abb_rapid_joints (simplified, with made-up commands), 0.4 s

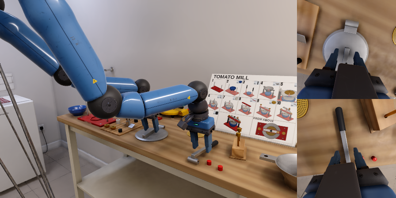R joints 22 17 78 3 -86 -22, 543 -389 40, 17 0 -99, 0 -100 0, 45. L joints -36 35 47 -12 -71 48, 585 -92 36, 27 5 -96, 17 -99 0, 50. Torso joints 805. Base. Camera -122 -749 403, 71 67 -22, 68 -74 -5
T_ROB_R: MoveAbsJ [22.1,16.7,77.9,3.5,-85.5,-22.4], v10, fine, tool0;
T_ROB_R: g_MoveTo 44.7;
T_ROB_L: MoveAbsJ [-35.5,34.8,47.0,-12.0,-70.9,48.1], v10, fine, tool0;
T_ROB_L: g_MoveTo 50.0;
Set_torso [805.0];
Set_base [0.0,0.0,0.0];

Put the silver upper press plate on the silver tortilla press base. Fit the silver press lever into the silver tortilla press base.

T_ROB_R: MoveAbsJ [22.1,16.8,76.4,3.5,-84.2,-22.5], v20, fine, tool0;
T_ROB_L: MoveAbsJ [-35.5,35.4,44.6,-12.1,-69.0,48.5], v30, fine, tool0;
